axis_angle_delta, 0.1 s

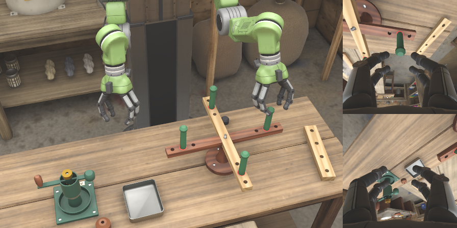R 423 -260 1002, 34 -6 -94, 58 80 16, 55, tips 19 -35 146, 18 36 147, -18 35 146, -18 -35 147. L 546 208 1043, 36 7 -93, -14 99 2, 46, tips 18 31 146, 18 -31 146, -18 -31 147, -18 31 146. Base. Camera 1383 -349 2003, -67 18 -72, 26 97 0

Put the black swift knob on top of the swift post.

right position: 0.0 0.0 0.0; gripper: 5.5; thumb: 0.0 0.0 0.0; index: 0.0 0.0 0.0; middle: 0.0 0.1 0.0; ring: 0.0 -0.1 0.0
left position: -0.7 -1.3 1.9; rotation: 0.17 0.26 -0.95 5.3; gripper: 4.6; thumb: 0.0 -0.1 0.0; index: 0.0 0.0 0.0; middle: 0.0 0.0 0.0; ring: 0.0 0.0 0.0
base: 0.0 0.0 0.0
